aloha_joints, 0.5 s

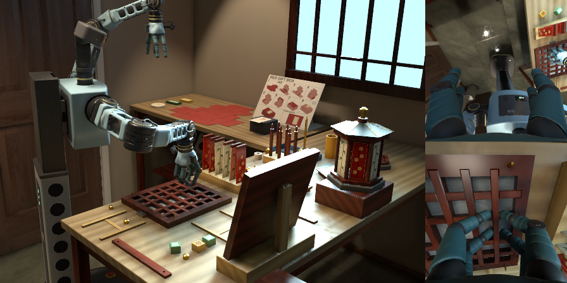R joints 69 88 -81 132 78 -76 28, 365 -313 53, 10 3 -99, 95 29 10, 12, tips 18 -15 130, 19 13 129, -19 13 129, -19 -13 129. L joints 164 11 -135 64 -20 111 -54, 396 114 503, 0 0 -100, 0 -100 0, 112, tips 19 66 131, 19 -66 131, -19 -66 131, -19 66 131. Torso joints 667. Base. Camera -323 -1882 765, 43 85 -30, 89 -45 2
[2.860, 0.187, -2.349, 1.115, -0.353, 1.934, -0.948, 1.00, 0.019, 0.066, 0.131, 0.019, -0.066, 0.131, -0.019, -0.066, 0.131, -0.019, 0.066, 0.131, 1.197, 1.532, -1.421, 2.297, 1.360, -1.321, 0.495, 0.11, 0.018, -0.015, 0.130, 0.019, 0.013, 0.129, -0.019, 0.013, 0.129, -0.019, -0.013, 0.129, 0.667, 0.000, 0.000, 0.000]

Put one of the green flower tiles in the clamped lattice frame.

[2.859, 0.186, -2.350, 1.111, -0.354, 1.935, -0.949, 1.00, 0.019, 0.066, 0.131, 0.019, -0.066, 0.131, -0.019, -0.066, 0.131, -0.019, 0.066, 0.131, 1.300, 1.987, -1.440, 2.287, 1.581, -1.337, -0.068, 0.20, 0.018, -0.019, 0.131, 0.019, 0.019, 0.131, -0.019, 0.019, 0.131, -0.019, -0.019, 0.132, 0.667, 0.000, 0.000, 0.000]
